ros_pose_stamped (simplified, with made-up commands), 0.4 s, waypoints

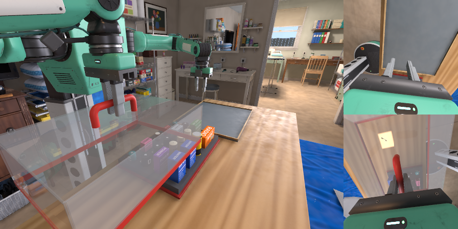R 394 -316 473, 0 0 -100, -96 26 0, 16. L 495 314 372, 0 0 -100, 97 -25 0, 34. Camera 627 -613 608, -29 87 -39, 95 31 -1
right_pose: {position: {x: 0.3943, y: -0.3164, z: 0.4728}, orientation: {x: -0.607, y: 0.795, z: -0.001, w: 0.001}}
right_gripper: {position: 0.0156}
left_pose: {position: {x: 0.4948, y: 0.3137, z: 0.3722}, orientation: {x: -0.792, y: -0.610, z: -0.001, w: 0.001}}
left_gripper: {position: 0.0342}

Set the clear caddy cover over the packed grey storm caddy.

right_pose: {position: {x: 0.4247, y: -0.1705, z: 0.4829}, orientation: {x: -0.610, y: 0.792, z: 0.001, w: 0.002}}
right_gripper: {position: 0.0090}
left_pose: {position: {x: 0.4947, y: 0.3143, z: 0.3719}, orientation: {x: -0.792, y: -0.610, z: -0.001, w: 0.001}}
